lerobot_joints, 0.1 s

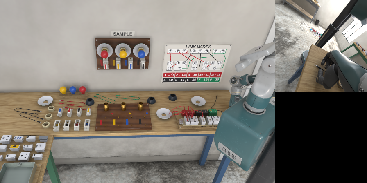R joints 88 86 -126 89 -58 84 40, 257 -435 856, -9 5 -99, -65 75 10, 7, tips 17 31 106, 18 63 108, 6 43 74, -10 40 66, -22 39 59. Torso joints 751. Base. Camera -174 769 1916, 59 -51 -63, -63 -77 3
{"j1.pos": 88.5, "j2.pos": 85.9, "j3.pos": -126.5, "j4.pos": 89.0, "j5.pos": -58.2, "j6.pos": 83.8, "j7.pos": 40.3, "grip.pos": 7, "thumb_x.pos": 17.4, "thumb_y.pos": 31.2, "thumb_z.pos": 106.3, "index_x.pos": 18.0, "index_y.pos": 63.1, "index_z.pos": 108.0, "middle_x.pos": 6.1, "middle_y.pos": 43.4, "middle_z.pos": 73.9, "ring_x.pos": -10.1, "ring_y.pos": 40.1, "ring_z.pos": 66.2, "little_x.pos": -21.7, "little_y.pos": 39.3, "little_z.pos": 59.2, "t1.pos": 750.6, "forward.pos": 0.0, "left.pos": 0.0, "turn_left.pos": 0.0}

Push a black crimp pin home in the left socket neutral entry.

{"j1.pos": 86.9, "j2.pos": 83.9, "j3.pos": -127.3, "j4.pos": 87.7, "j5.pos": -58.1, "j6.pos": 82.8, "j7.pos": 41.0, "grip.pos": 8, "thumb_x.pos": 17.6, "thumb_y.pos": 31.4, "thumb_z.pos": 106.5, "index_x.pos": 17.9, "index_y.pos": 63.2, "index_z.pos": 107.9, "middle_x.pos": 6.0, "middle_y.pos": 43.4, "middle_z.pos": 74.0, "ring_x.pos": -10.1, "ring_y.pos": 40.1, "ring_z.pos": 66.3, "little_x.pos": -21.5, "little_y.pos": 39.8, "little_z.pos": 58.6, "t1.pos": 750.6, "forward.pos": 0.0, "left.pos": 0.0, "turn_left.pos": 0.0}
